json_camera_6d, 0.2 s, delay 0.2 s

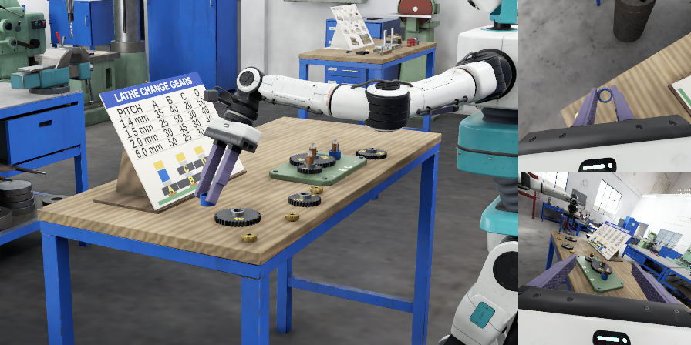R 420 -201 2303, -90 18 -40, -44 -44 78, 128. L -111 48 1698, -39 92 -6, -62 -21 76, 33. Base. Camera 1441, 0 -97 -26
{"right": {"position": [0.420, -0.201, 2.303], "rotation": [0.040, -0.880, -0.474, -0.438, -0.441, 0.783], "gripper": 0.128}, "left": {"position": [-0.111, 0.048, 1.698], "rotation": [-0.681, -0.333, -0.652, -0.621, -0.209, 0.756], "gripper": 0.033}, "base": [0.000, 0.000, 0.000]}

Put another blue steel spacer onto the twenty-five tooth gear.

{"right": {"position": [0.420, -0.201, 2.303], "rotation": [0.040, -0.880, -0.474, -0.438, -0.441, 0.783], "gripper": 0.128}, "left": {"position": [-0.111, 0.047, 1.700], "rotation": [-0.681, -0.334, -0.652, -0.621, -0.208, 0.755], "gripper": 0.000}, "base": [0.000, 0.000, 0.000]}
